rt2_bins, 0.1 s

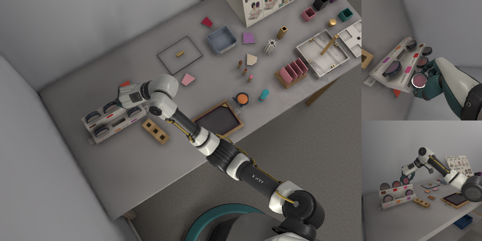R 718 -327 131, 52 -32 -79, 52 85 0, 33, tips 16 14 124, 15 78 125, 6 45 63, -10 43 56, -22 41 51. Base. Camera 353 47 1485, 10 -27 -96, -90 -44 3

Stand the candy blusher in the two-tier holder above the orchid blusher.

0 126 129 126 124 119 128 209 128 128 128 128 128 128 128 128 128 128 128 128 128 128 128 128 128 128
